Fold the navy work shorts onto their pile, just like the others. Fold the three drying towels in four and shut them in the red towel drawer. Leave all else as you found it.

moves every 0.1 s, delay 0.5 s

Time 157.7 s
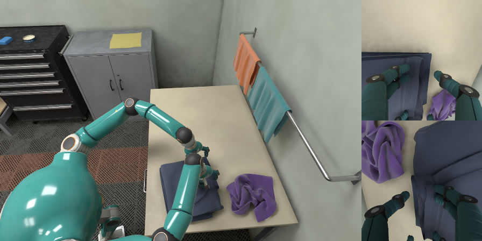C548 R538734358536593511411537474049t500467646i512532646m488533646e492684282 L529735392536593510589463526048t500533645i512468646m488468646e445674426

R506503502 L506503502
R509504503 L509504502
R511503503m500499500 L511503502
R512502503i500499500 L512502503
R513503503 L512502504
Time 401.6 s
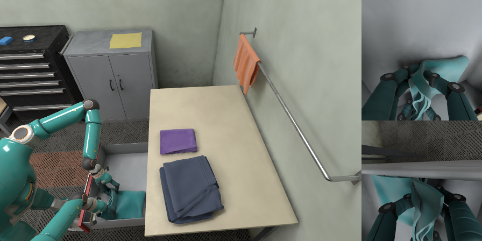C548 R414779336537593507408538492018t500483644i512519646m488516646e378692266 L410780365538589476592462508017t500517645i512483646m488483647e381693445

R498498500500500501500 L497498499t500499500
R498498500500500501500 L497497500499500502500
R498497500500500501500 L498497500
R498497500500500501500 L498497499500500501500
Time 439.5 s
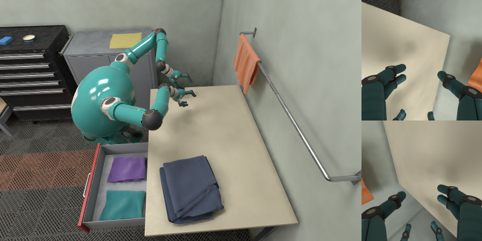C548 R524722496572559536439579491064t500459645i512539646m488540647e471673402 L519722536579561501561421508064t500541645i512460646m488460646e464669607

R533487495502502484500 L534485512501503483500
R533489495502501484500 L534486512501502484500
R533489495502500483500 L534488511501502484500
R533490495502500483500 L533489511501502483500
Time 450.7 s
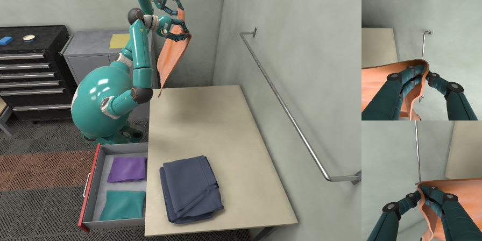C548 R508606480584542533457590496000t500493646i512504647m488505647e461644418 L502608550590542487543410503000t500511646i512497647m488496648e446643602

hold
hold
hold
hold
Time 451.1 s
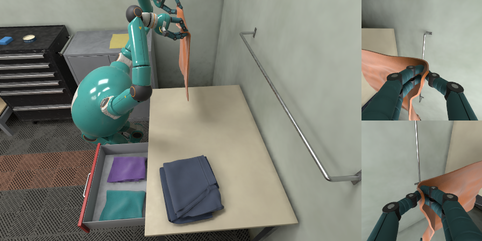C548 R507606480584542533456590496000t500493646i512504647m488505647e461643418 L501607550590542487543410504000t500511646i512497647m488496648e446642602

hold
hold
hold
hold
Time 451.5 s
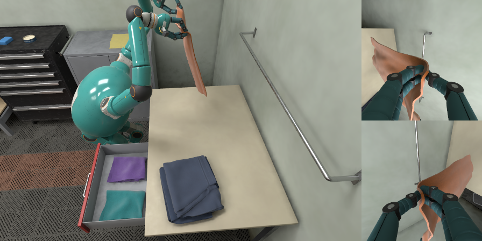C548 R507606480584542533456590496000t500493646i512504647m488505647e461643418 L501607550590542487543410504000t500511646i512497647m488496648e446642602

hold
hold
hold
hold
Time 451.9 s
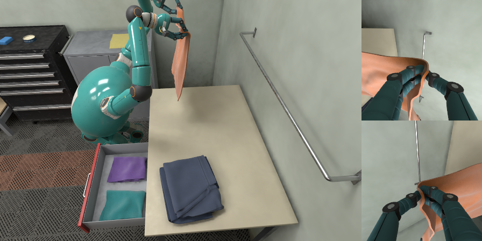C548 R507606480584542533456590496000t500493646i512504647m488505647e461643418 L501607550590542487543410504000t500511646i512497647m488496648e446642602

hold
hold
hold
hold
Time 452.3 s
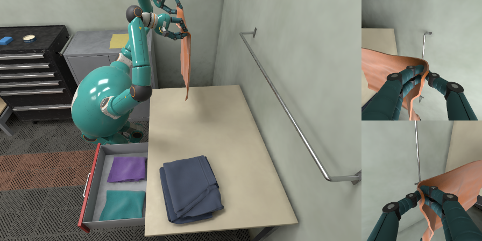C548 R507606480584542533456590496000t500493646i512504647m488505647e461643418 L501607550590542487543410504000t500511646i512497647m488496648e446642602

hold
hold
hold
hold
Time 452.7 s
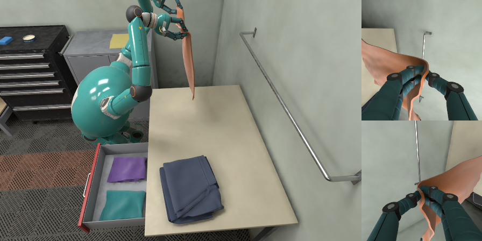C548 R507606480584542533456590496000t500493646i512504647m488505647e461643418 L501607550590542487543410504000t500511646i512497647m488496648e446642602

hold
hold
hold
hold
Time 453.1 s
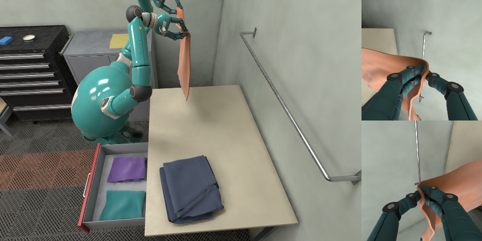C548 R507606480584542533456590496000t500493646i512504647m488505647e461643418 L501607550590542487543410504000t500511646i512497647m488496648e446642602

hold
hold
hold
hold
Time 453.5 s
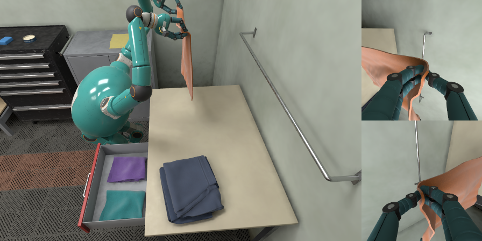C548 R507606480584542533456590496000t500493646i512504647m488505647e461643418 L501607550590542487543410504000t500511646i512497647m488496648e446642602

hold
hold
hold
hold
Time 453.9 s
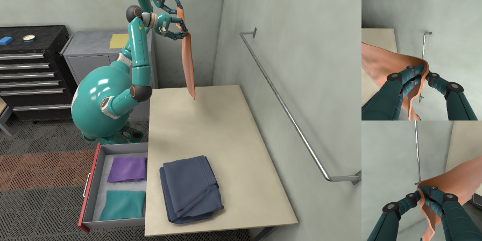C548 R507606480584542533456590496000t500493646i512504647m488505647e461643418 L501607550590542487543410504000t500511646i512497647m488496648e446642602

hold
hold
hold
hold
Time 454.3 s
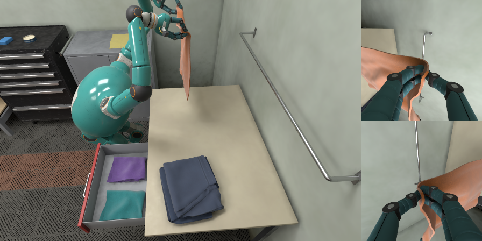C548 R507606480584542533456590496000t500493646i512504647m488505647e461643418 L501607550590542487543410504000t500511646i512497647m488496648e446642602

hold
hold
hold
hold
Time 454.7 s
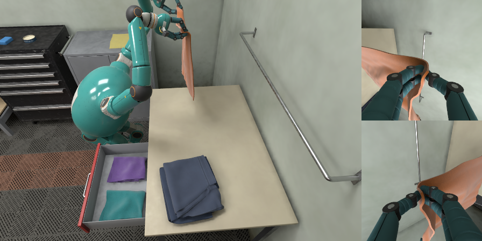C548 R507606480584542533456590496000t500493646i512504647m488505647e461643418 L501607550590542487543410504000t500511646i512497647m488496648e446642602

hold
hold
hold
hold
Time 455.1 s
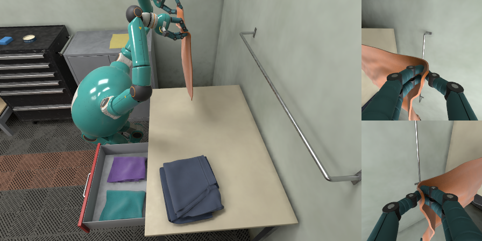C548 R507606480584542533456590496000t500493646i512504647m488505647e461643418 L501607550590542487543410504000t500511646i512497647m488496648e446642602

hold
hold
hold
hold
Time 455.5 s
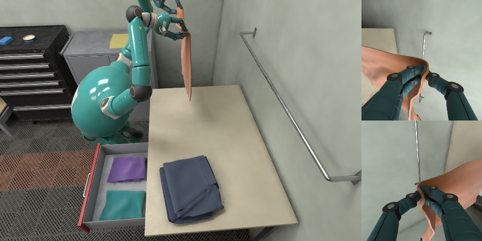C548 R507606480584542533456590496000t500493646i512504647m488505647e461643418 L501607550590542487543410504000t500511646i512497647m488496648e446642602

hold
hold
hold
hold
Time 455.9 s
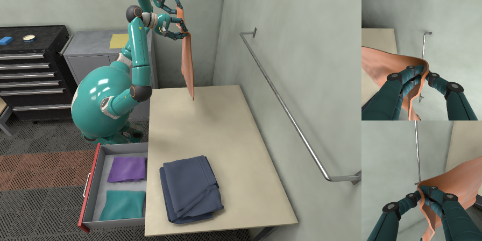C548 R507606480584542533456590496000t500493646i512504647m488505647e461643418 L501607550590542487543410504000t500511646i512497647m488496648e446642602

B497500500
B488502500
B475504500
B462507500
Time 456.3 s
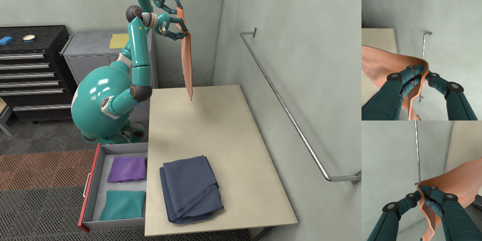C548 R507606480584542533456590496000t500493646i512504647m488505647e461643418 L501607550590542487543410504000t500511646i512497647m488496648e446642602

R494497501 B451508500
B444510500
B439510501
B437511501
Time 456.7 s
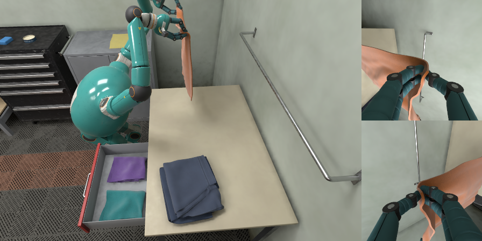C548 R504607480584543533456590496000t500493646i512504647m488505647e456643419 L498608550589543487544410504000t500511646i512497647m488496648e441642602

B437510500
B442510500
B448509500
B457507500
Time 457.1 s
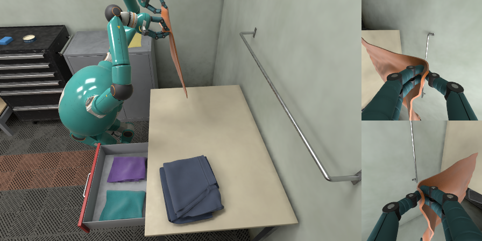C548 R476606483584542533456590496000t500493646i512504647m488504647e433643421 L470607553590542487543410504000t500511646i512497647m488496648e417642605

B468505500
B482503500
L504501500500500501500
hold
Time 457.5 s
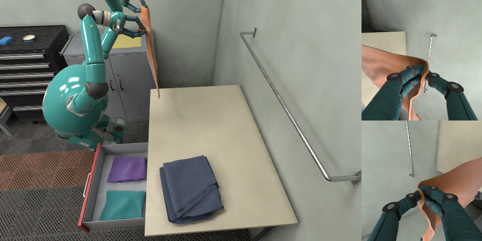C548 R450606485584542533457590496000t500493646i512504647m488504647e407643423 L444607555590542487543410504000t500511646i512497647m488496648e392642607

hold
hold
hold
hold
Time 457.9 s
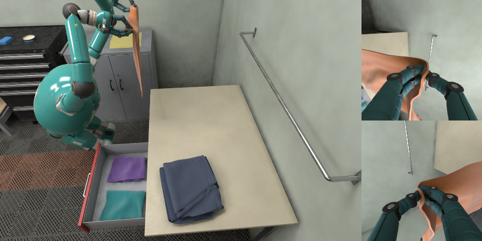C548 R443606485584542533457590496000t500493646i512504647m488505647e397643424 L437607556590542487543410504000t500511646i512497647m488496648e382642607

hold
hold
hold
hold
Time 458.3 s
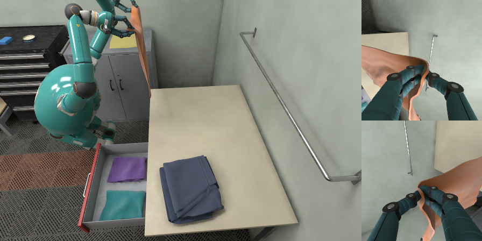C548 R444606485584542533456590496000t500493646i512504647m488505647e398643424 L438607556589543487544410504000t500511646i512497647m488496648e383642607

hold
hold
hold
hold
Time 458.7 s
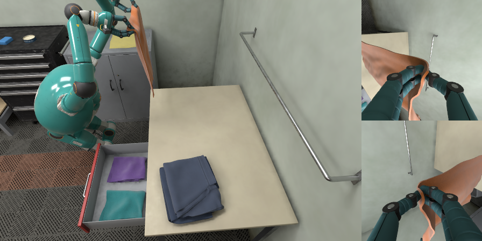C548 R444606485584542533456590496000t500493646i512504647m488505647e398643424 L438607556589543487544410504000t500511646i512497647m488496648e382642607

hold
hold
hold
hold
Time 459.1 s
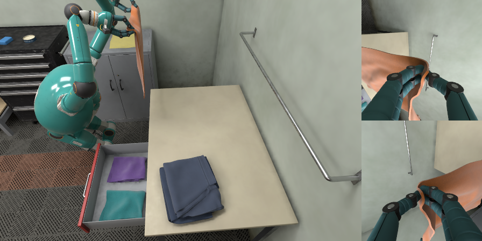C548 R444606485584542533456590496000t500493646i512504647m488505647e398643424 L438607556589543487544410504000t500511646i512497647m488496648e382642607

hold
hold
hold
hold
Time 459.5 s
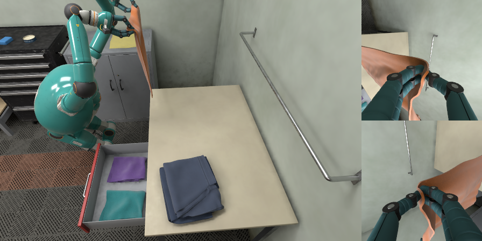C548 R444606485584542533456590496000t500493646i512504647m488505647e398643424 L438607556589543487544410504000t500511646i512497647m488496648e382642607

hold
hold
hold
hold
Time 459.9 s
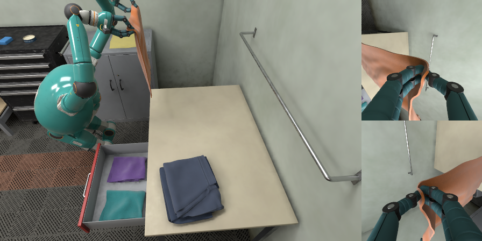C548 R444606485584542533456590496000t500493646i512504647m488505647e398643424 L438607556589543487544410504000t500511646i512497647m488496648e382642607

hold
hold
hold
hold
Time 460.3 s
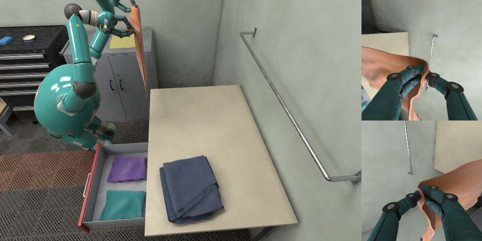C548 R444606485584542533456590496000t500493646i512504647m488505647e398643424 L438607556589543487544410504000t500511646i512497647m488496648e382642607

hold
hold
hold
hold
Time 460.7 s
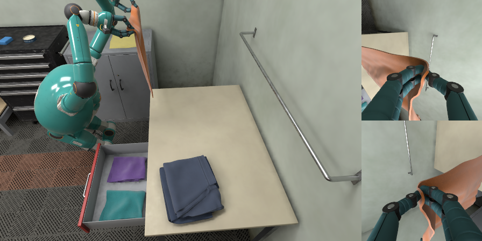C548 R444606485584542533456590496000t500493646i512504647m488505647e398643424 L438607556589543487544410504000t500511646i512497647m488496648e382642607

hold
hold
hold
hold
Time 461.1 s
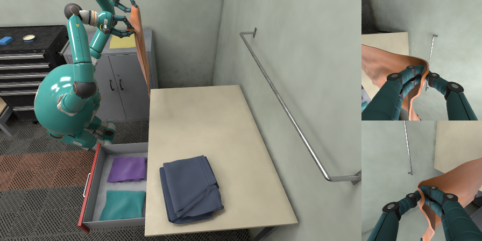C548 R444606485584542533456590496000t500493646i512504647m488505647e398643424 L438607556589543487544410504000t500511646i512497647m488496648e382642607

hold
hold
hold
hold
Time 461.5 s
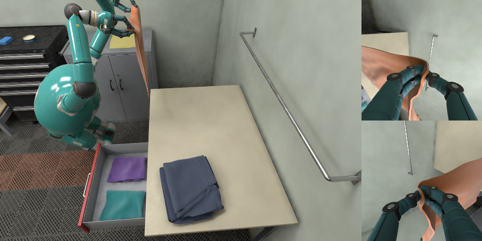C548 R444606485584542533456590496000t500493646i512504647m488505647e398643424 L438607556589543487544410504000t500511646i512497647m488496648e382642607

hold
hold
hold
hold
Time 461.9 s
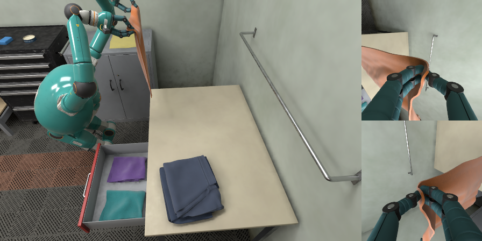C548 R444606485584542533456590496000t500493646i512504647m488505647e398643424 L438607556589543487544410504000t500511646i512497647m488496648e382642607

hold
hold
hold
hold
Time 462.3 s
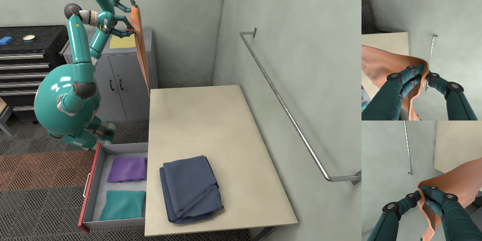C548 R444606485584542533456590496000t500493646i512504647m488505647e398643424 L438607556589543487544410504000t500511646i512497647m488496648e382642607

hold
hold
hold
hold
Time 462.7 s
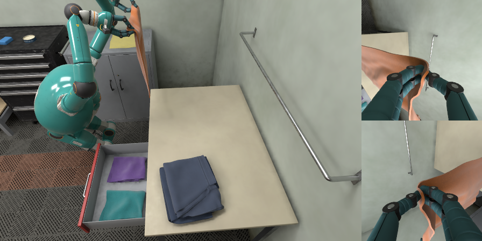C548 R444606485584542533456590496000t500493646i512504647m488505647e398643424 L438607556589543487544410504000t500511646i512497647m488496648e382642607

hold
hold
hold
hold
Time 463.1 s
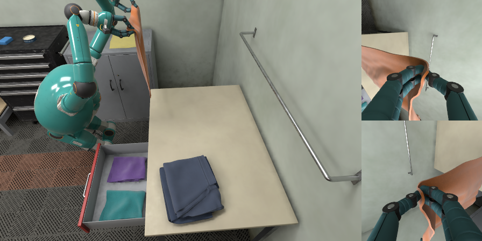C548 R444606485584542533456590496000t500493646i512504647m488504647e398643424 L438607556589543487544410504000t500511646i512497647m488496648e382642607

hold
R502506500500500501500 L502506500500500501500
R504513500 L505512500500500502500
R507520500500500502500 L507519501500500502500
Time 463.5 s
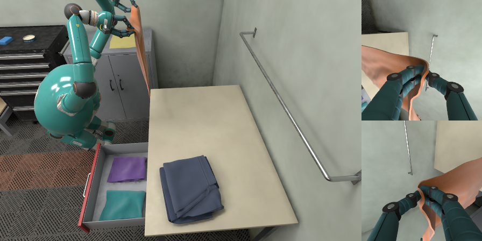C548 R444606485584542533456590496000t500493646i512504647m488504647e398643424 L438607556589543487544410504000t500511646i512497647m488496648e382642607

R509524500500500503500 L508523501499500503500
R509526500500500504500 L509526501499500504500
R508526500500500504500 L509526501500500504500
R508526500500500504500 L509526500500500503500
R508526500499500504500 L508526501500500503500
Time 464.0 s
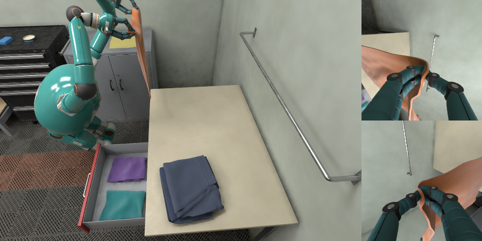C548 R446611485584544533455589496000t500493646i512504647m488505647e399646422 L440612556589544487545411504000t500511646i512497647m488496648e384645609

R508527500499500504500 L508526501500501504500
R507527500500500504500 L507526501499501505500
R506527499500500505500e501511490 L507527500499500505500e501510508
R506528499499500506500e501510491 L506528500500500506500
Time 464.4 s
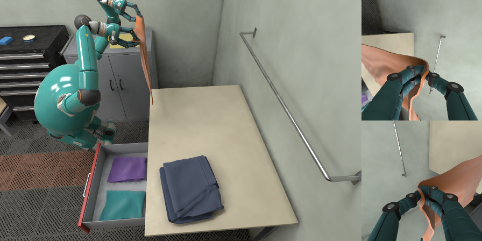C548 R450622485581548533450587496000t500493646i512504647m488505647e402652418 L444623556586549487550413504000t500511646i512497647m488496648e386650613

R506528500499500506500e503511493 L505528501500500507500
R506527500500500506500e503510494 L507528501499500507500
R508525500500500507500 L509525500499500506500
R510522500499500507500 L510522501500500506500
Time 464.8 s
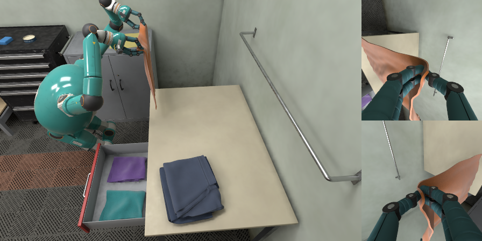C548 R453634485578553533445583496000t500493646i512504647m488504647e404657414 L447635556583554486555417505000t500511646i512497647m488496648e388655617

R516520500499500506500 L515519502500500506500
R521517501500500505500 L521517502499500506500
R524515502500500505500 L525515502499500505500
R525513503500500505500 L526513502500500504500
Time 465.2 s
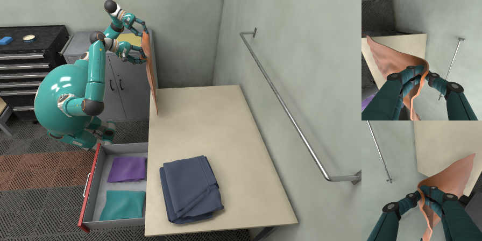C548 R455646485573560532438578495000t500493646i512504647m488504647e405661412 L450647557578561485562422505000t500511646i512497647m488496648e389660619

R526511503499500504500 L526511503500500503500
R526510503499500503500 L526510503500500503500
R526510503500500502500 L526510504499500503500
R525511504500500502500 L526510503500500502500
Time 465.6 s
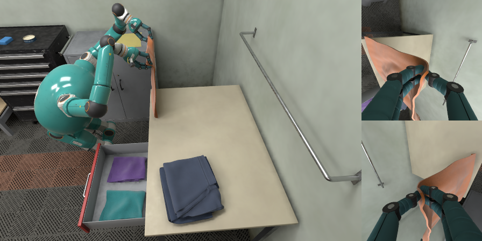C548 R465654486567567532431572495000t500493646i512504647m488504647e408664413 L459655558572568485569428506000t500511646i512497647m488496648e392663618

R525512503500500502500 L525512503500500502500
R524513503e506504507 L524513503
R524514503500500501500e505504507 L524514504500500501500
R523514504500500501500 L523515503500499501500e506505495
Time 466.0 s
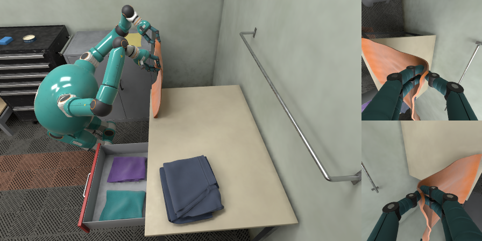C548 R476659487564571531427568494000t500493646i512504647m488504647e412666418 L470660559568571485573432506000t500511646i512497647m488496648e397665615

R523516503500500501500 L523516503500499501500e507506494
R522516503 L523515503500500501500e505505495
R522517503 L522517503e507507494
R521517503 L521516502
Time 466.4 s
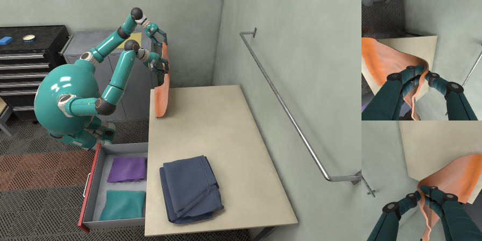C548 R486665488562572531425566494000t500493646i512504647m488504647e415668422 L480666560566573485575434506000t500511646i512497647m488496648e400668612

R521517503 L521518503499500499500
R521518502 L521518503
R520519503 L521519503500500499500
R520519503501500499500 L520519502
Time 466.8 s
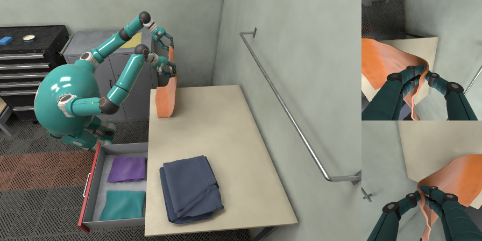C548 R496672490561573531425566493000t500493646i512504647m488504647e418671426 L490673562565574485576435506000t500511646i512497647m488496648e403670610

R519520503 L519520502500499499500
R518520502500500498500 L518520502500499498500
R517521502500500497500 L517521502500500497500
R516522502500500497500 L517522502
